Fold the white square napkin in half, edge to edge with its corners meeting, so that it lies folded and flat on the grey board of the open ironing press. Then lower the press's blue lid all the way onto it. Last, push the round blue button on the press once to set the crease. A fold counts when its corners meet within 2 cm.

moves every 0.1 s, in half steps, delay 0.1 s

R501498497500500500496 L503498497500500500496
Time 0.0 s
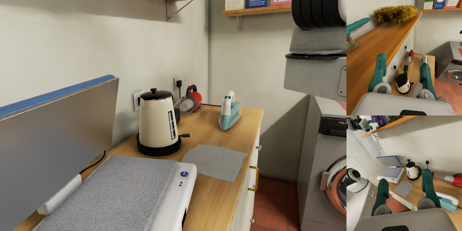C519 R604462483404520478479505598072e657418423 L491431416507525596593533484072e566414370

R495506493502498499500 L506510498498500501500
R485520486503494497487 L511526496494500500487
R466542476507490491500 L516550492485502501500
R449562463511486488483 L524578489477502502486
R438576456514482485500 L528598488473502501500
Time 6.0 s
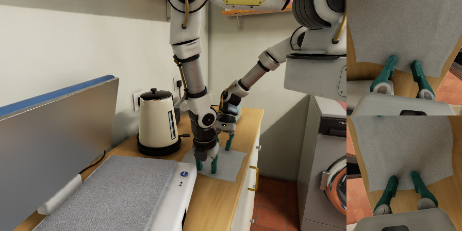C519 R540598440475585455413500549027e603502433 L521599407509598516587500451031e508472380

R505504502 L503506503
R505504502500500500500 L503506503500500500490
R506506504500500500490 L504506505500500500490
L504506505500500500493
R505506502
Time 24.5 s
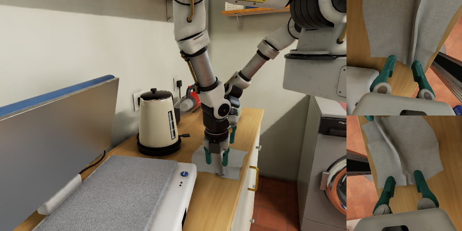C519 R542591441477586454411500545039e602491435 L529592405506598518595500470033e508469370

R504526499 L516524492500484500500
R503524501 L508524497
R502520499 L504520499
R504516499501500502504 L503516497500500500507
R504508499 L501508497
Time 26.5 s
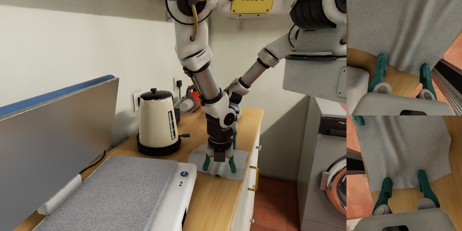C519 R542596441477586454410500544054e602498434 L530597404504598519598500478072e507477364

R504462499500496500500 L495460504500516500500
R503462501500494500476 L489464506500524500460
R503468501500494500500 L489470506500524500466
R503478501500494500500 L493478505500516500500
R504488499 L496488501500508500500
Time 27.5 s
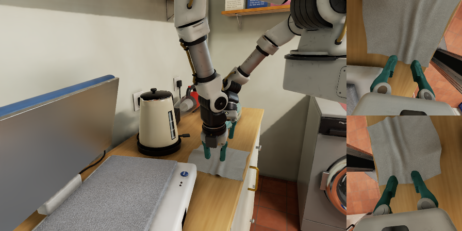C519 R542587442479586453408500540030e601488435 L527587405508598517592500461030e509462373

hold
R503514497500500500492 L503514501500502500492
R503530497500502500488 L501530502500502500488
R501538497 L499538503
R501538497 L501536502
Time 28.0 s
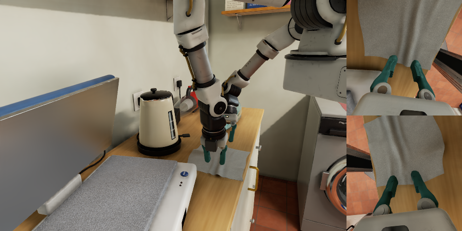C519 R542591442479586453408500540028e601491435 L527592406508598517592500460030e508466374

R503530497 L502530499
R503522497 L502522499
R502518499 L502518499
R502514499 L502514499
R502508499
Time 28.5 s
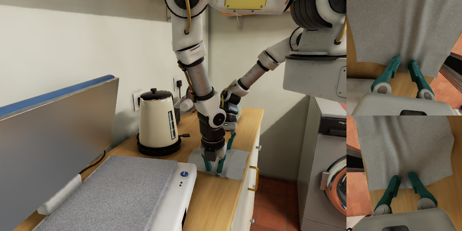C519 R542598441479586453408500540017e603502433 L527599406508598517592500460017e507474374

hold
R504506499502500499492 L503506501500500500492
R504506501
hold
L503506501500500500504
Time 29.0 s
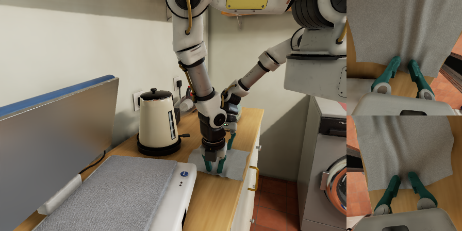C519 R542598441479586453408500540017e603503433 L527599406507598517592500460011e507475374

hold
hold
hold
hold
hold
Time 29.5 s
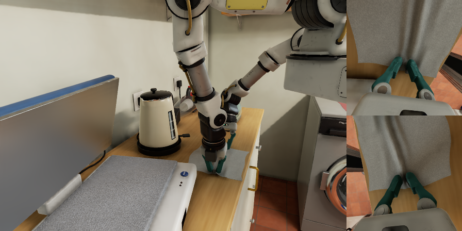C519 R542598442479586453408500540009e603503433 L527599406507598517592500460010e507475374

hold
hold
hold
hold
hold
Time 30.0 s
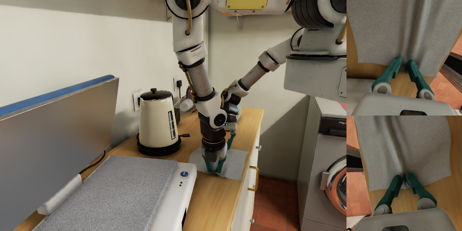C519 R542598442479586453408500540009e603503433 L527599406507598517592500460010e507475374

hold
hold
hold
hold
hold
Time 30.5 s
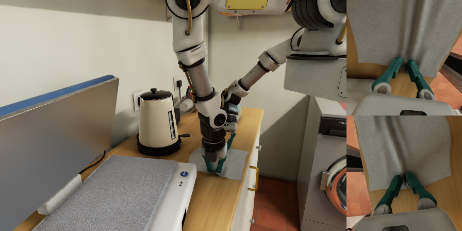C519 R542598442479586453408500540009e603503433 L527599406507598517592500460010e507475374

hold
hold
hold
hold
hold
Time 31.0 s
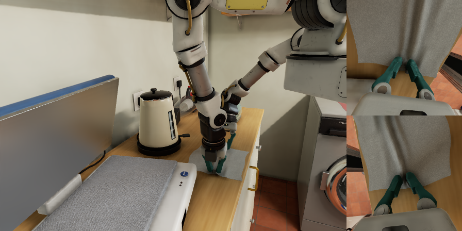C519 R542598442479586453408500540009e603503433 L527599406507598517592500460010e507475374

hold
hold
hold
hold
hold
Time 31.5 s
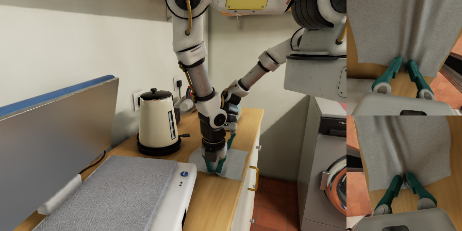C519 R542598442479586453408500540009e603503433 L527599406507598517592500460010e507475374

hold
hold
hold
hold
hold
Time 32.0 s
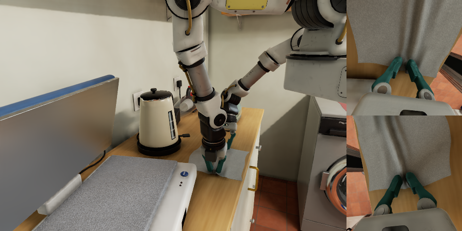C519 R542598442479586453408500540009e603503433 L527599406507598517592500460010e507475374

hold
hold
hold
hold
hold
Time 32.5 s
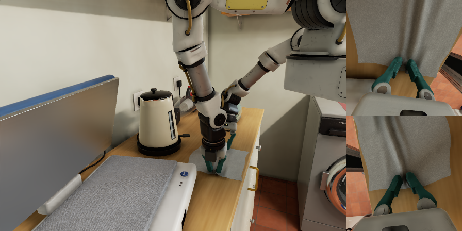C519 R542598442479586453408500540009e603503433 L527599406507598517592500460010e507475374

hold
hold
hold
hold
hold
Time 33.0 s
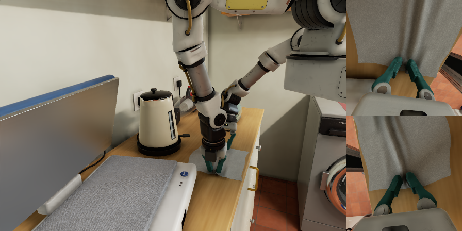C519 R542598442479586453408500540009e603503433 L527599406507598517592500460010e507475374

hold
hold
hold
hold
hold
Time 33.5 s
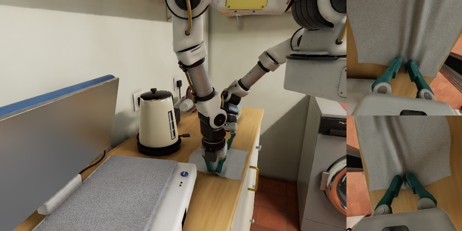C519 R542598442479586453408500540009e603503433 L527599406507598517592500460010e507475374

hold
L501504502502500499497
hold
R503506501 L503504503
hold
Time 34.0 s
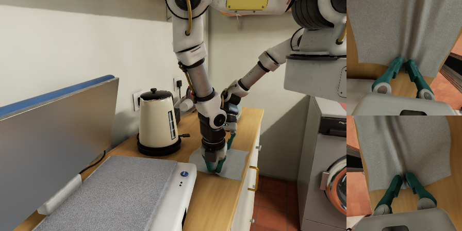C519 R542598442479586453408500540009e603503433 L527599406508598518592500460004e507475374

R504506501500500500497 L503504501
hold
R504506501500500500497
R505506502500500500497
L503504501
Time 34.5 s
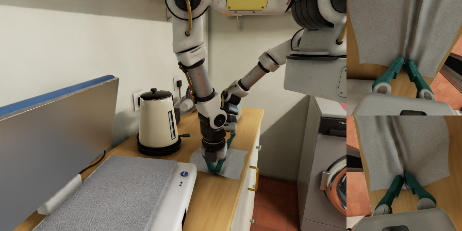C519 R542598442479586453408500540002e604504433 L527599406508598518592500460003e507475374

hold
L501504502500500500495
hold
L503506503
hold
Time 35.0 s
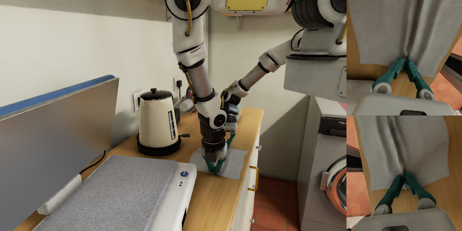C519 R542598442479586453408500540002e604504433 L527599407508598518592500460001e507475374

R504506501
hold
hold
hold
hold
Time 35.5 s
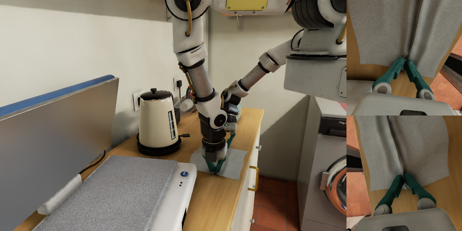C519 R542598442479586453408500540002e604504433 L527599407508598518592500460001e507475374

hold
hold
hold
hold
hold
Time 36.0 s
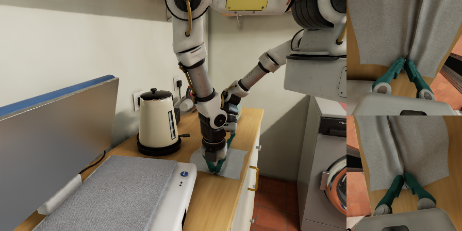C519 R542598442479586453408500540002e604504433 L527599407508598518592500460001e507475374

hold
hold
hold
hold
hold
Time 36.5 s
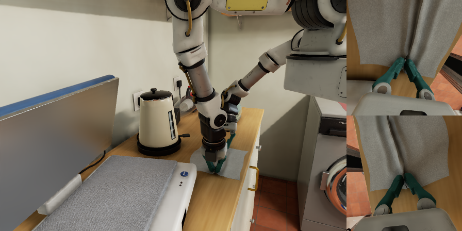C519 R542598442479586453408500540002e604504433 L527599407508598518592500460001e507475374

hold
hold
hold
hold
hold
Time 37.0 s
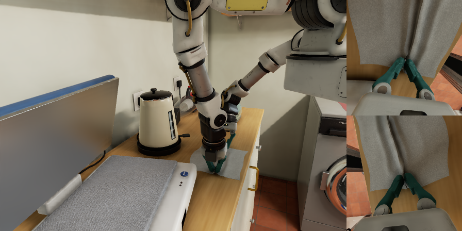C519 R542598442479586453408500540002e604504433 L527599407508598518592500460001e507475374

hold
hold
hold
hold
hold
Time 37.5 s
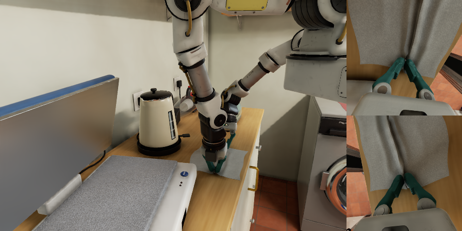C519 R542598442479586453408500540002e604504433 L527599407508598518592500460001e507475374

hold
hold
hold
hold
hold
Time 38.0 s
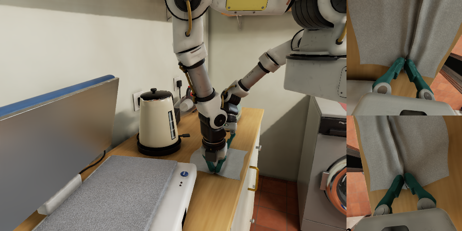C519 R542598442479586453408500540002e604504433 L527599407508598518592500460001e507475374

hold
hold
hold
hold
hold
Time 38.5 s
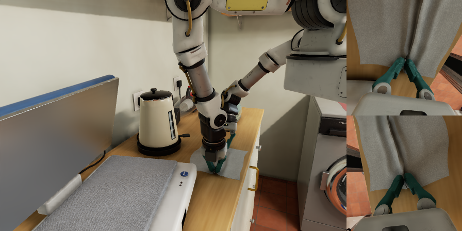C519 R542598442479586453408500540002e604504433 L527599407508598518592500460001e507475374

hold
hold
hold
hold
hold
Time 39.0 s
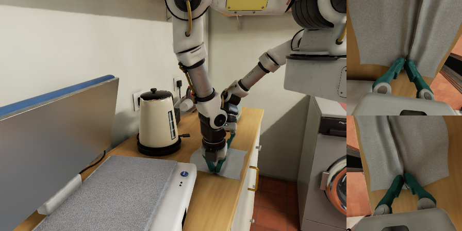C519 R542598442479586453408500540002e604504433 L527599407508598518592500460001e507475374

hold
hold
hold
hold
hold
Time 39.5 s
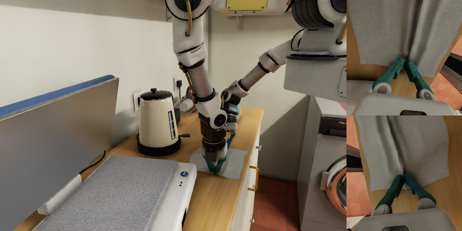C519 R542598442479586453408500540002e604504433 L527599407508598518592500460001e507475374

hold
hold
R505506502
hold
L501506504
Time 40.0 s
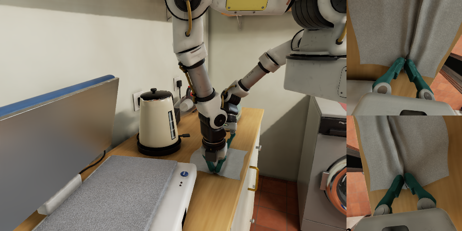C519 R542598442479585453408500540002e604504433 L527599407508598518592500460001e507475374

R505506502 L501504504
R505498502 L503498503
R505490502 L503488503
R504480501 L503480501
R504472499 L504474499
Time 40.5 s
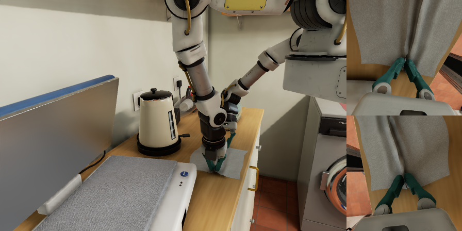C519 R542597443479586453408500540001e604502434 L527598408508598518592500460001e507475374

R505472496 L503474497
R503478497 L503480497
L502488499
R502496499
R504498499
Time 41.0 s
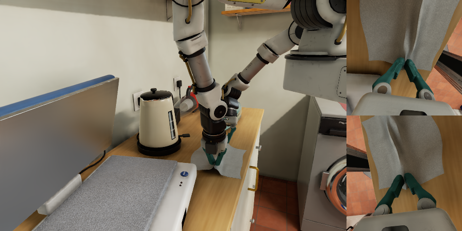C519 R543593443479586453408500540001e602495435 L527593407508598518592500460001e508469374

hold
hold
hold
hold
hold
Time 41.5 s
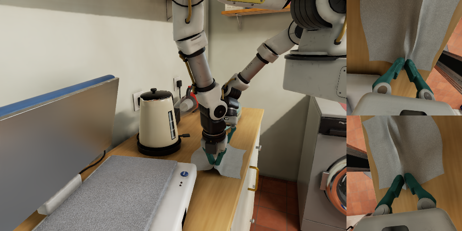C519 R543593443479586453408500540001e602494435 L527593407508598518592500460001e508469374

hold
hold
hold
hold
hold
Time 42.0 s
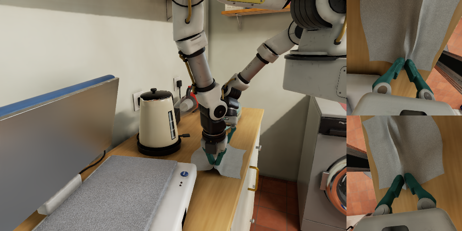C519 R543593443479586453408500540001e602495435 L527593407508598518592500460001e508469374

hold
hold
hold
hold
hold
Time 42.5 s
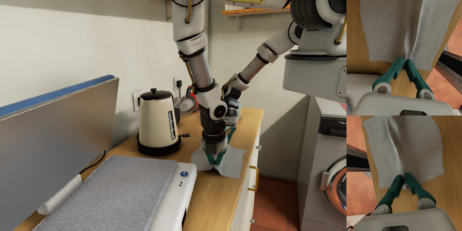C519 R543593443479586453408500540001e602495435 L527593407508598518592500460001e508469374

hold
hold
hold
hold
R502500499500500500515 L502502499
